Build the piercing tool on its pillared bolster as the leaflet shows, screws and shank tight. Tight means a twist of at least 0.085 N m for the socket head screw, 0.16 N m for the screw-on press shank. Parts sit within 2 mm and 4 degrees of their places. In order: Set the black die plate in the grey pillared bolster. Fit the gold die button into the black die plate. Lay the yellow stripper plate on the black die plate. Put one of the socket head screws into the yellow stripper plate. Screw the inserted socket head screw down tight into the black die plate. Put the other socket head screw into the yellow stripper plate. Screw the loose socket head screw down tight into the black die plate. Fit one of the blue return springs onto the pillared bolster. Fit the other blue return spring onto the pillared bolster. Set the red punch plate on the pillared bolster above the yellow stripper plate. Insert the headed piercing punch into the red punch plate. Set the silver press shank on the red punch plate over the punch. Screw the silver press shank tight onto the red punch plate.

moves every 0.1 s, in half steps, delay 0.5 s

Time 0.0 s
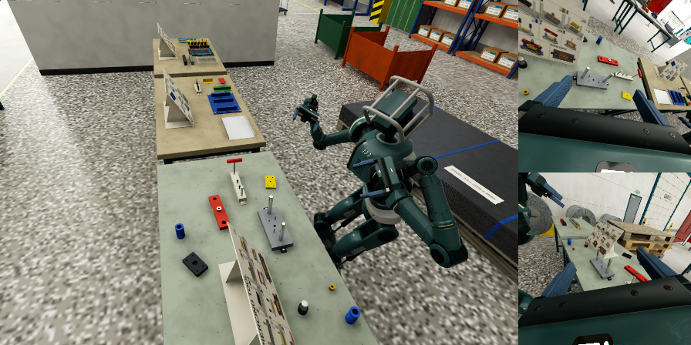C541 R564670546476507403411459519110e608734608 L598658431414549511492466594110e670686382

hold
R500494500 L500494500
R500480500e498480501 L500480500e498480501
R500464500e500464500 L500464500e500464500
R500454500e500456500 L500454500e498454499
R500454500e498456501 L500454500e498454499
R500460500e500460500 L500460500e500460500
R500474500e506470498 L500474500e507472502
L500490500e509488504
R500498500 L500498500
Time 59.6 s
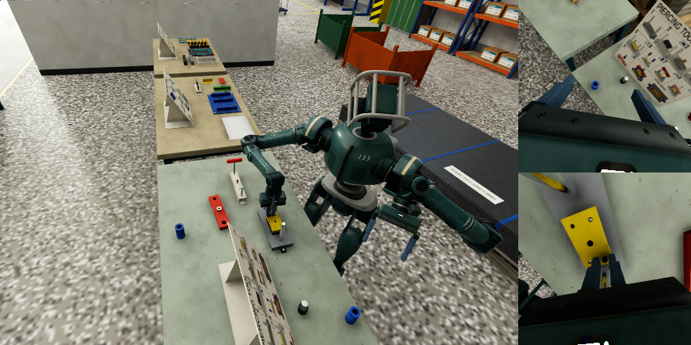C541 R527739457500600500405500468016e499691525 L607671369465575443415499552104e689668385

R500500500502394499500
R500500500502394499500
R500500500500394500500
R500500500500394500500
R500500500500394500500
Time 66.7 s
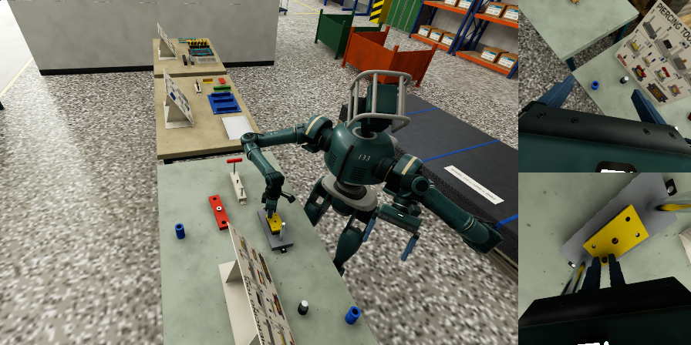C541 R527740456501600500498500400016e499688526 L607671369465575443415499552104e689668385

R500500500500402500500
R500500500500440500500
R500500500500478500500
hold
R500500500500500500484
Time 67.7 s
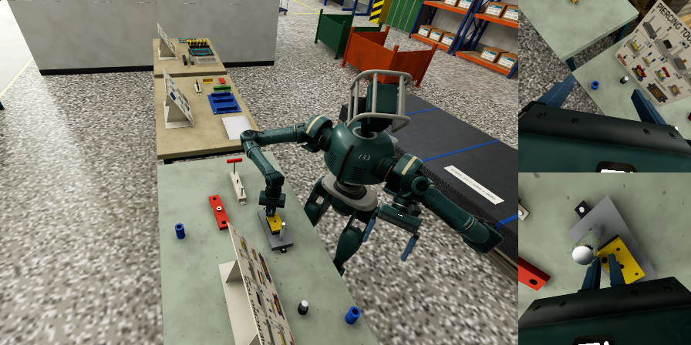C541 R527740457501600500599500489016e498684525 L607671369465575443415499552104e689668385

R500500500500546500500
R500500500500590500500
R500500500500604500500
R500500500500606500500
R500500500500606500500
R500500500500606500500e500502500
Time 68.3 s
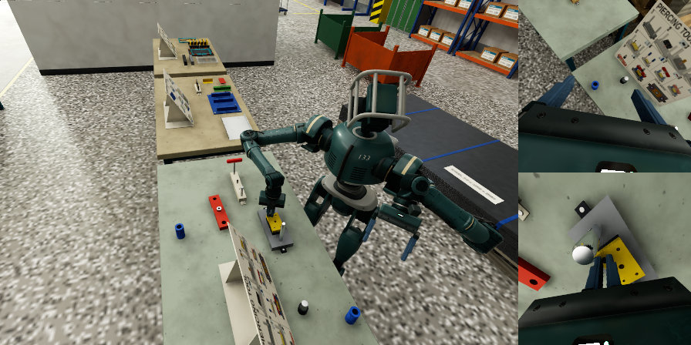C541 R526740457501600500599499489008e498684525 L607671369465575443415499552104e689668385

R500500500498606501500
R500500500498606501500
R500500500500606500500
R500500500500604500500
R500500500500606500500
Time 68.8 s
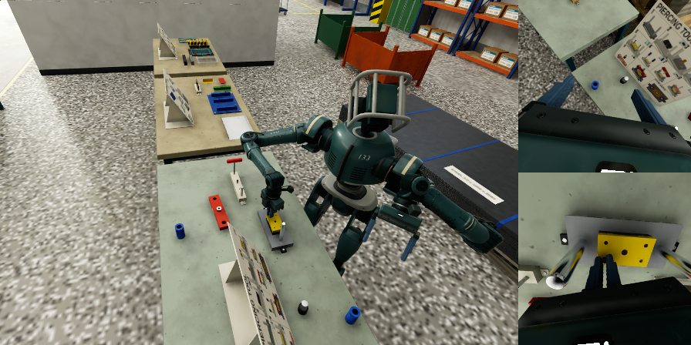C541 R527740457500600501550500413008e498687525 L607671369465575443415499552104e689668385

R500500500500606500500
R500500500498606501500
R500500500498606501500
R500500500499604498500e501504502
R500500500499606498500
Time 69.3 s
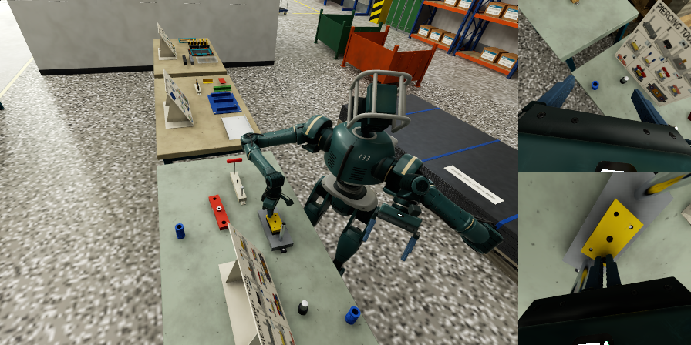C541 R527740456500600500454500411008e499688525 L607671369465575443415499552104e689668385

R500500500500606500500
R500500500500606500500
R500498500500606500500
R500498500500606500500
R500498500500606500500
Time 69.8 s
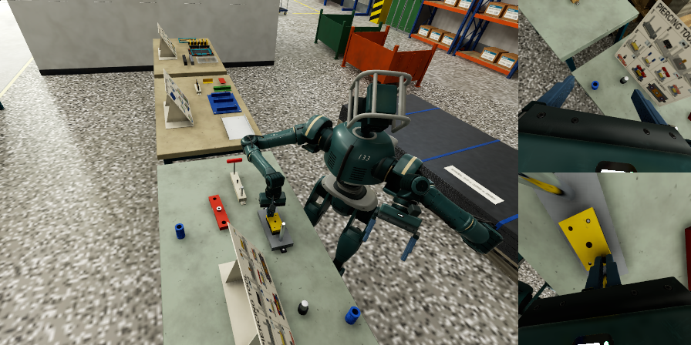C541 R526740456501600500400501502008e499691526 L607671369465575443415499552104e689668385

R502498499500606500500
R502498499500606500500
R502498499498604501500
R502498499498604501500
R502498499500600500510e502506499
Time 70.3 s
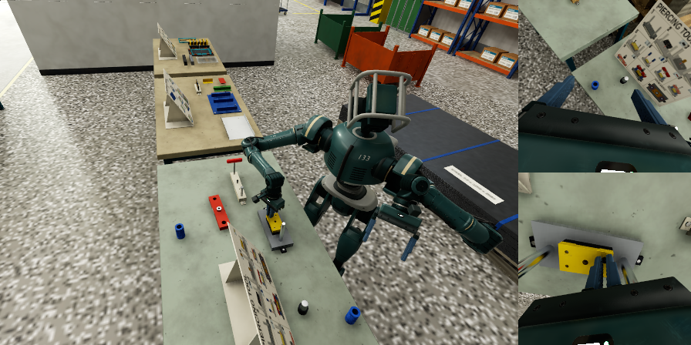C541 R526740457500600500449500586008e500695526 L607671369465575443415499552104e689668385

R502498499499562498508
hold
R498502501500504500500
R498502501500494500500
R500500500500454500500
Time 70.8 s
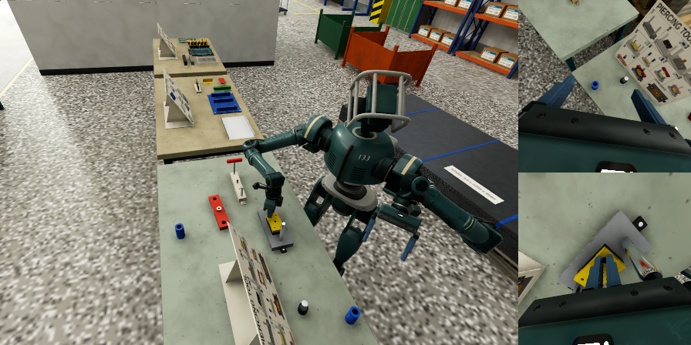C541 R526740457500600500536500593008e501698525 L607671369465575443415500552104e689668385

R500500500500414500500
R500500500501398502500
R500500500501394502500
R500500500500394500500
R500500500502396499500
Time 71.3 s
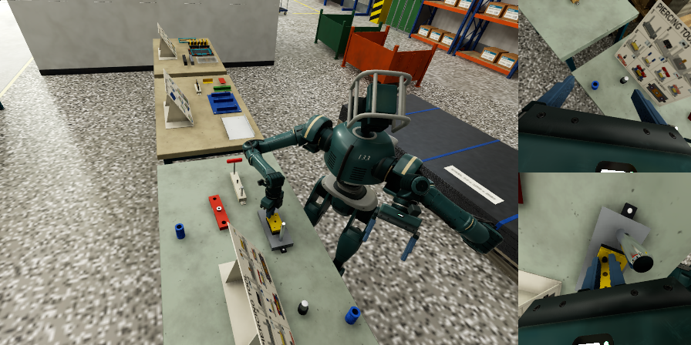C541 R527740457500600500555500584016e501697526 L607671369465575443415499552104e689668385

R500500500500396500500
R500500500500394500500
R501500502500394500500
R500500500500394500500
R500500500500394500500
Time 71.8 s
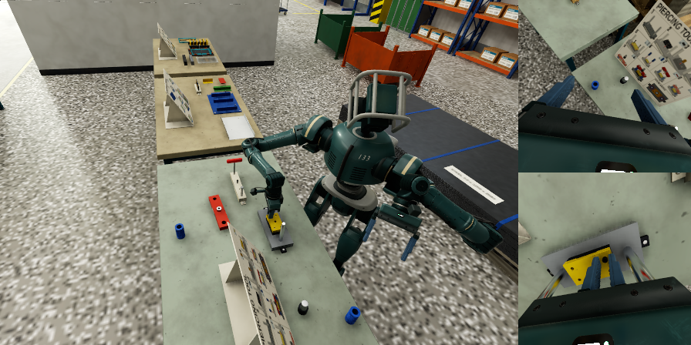C541 R526740456500600500462500592016e500694525 L607671369465575443415499552104e689668385

R500500500501394502500
R500500500501394502500
R500500500500394500500
R498500501500394500500
R498500501500394500500
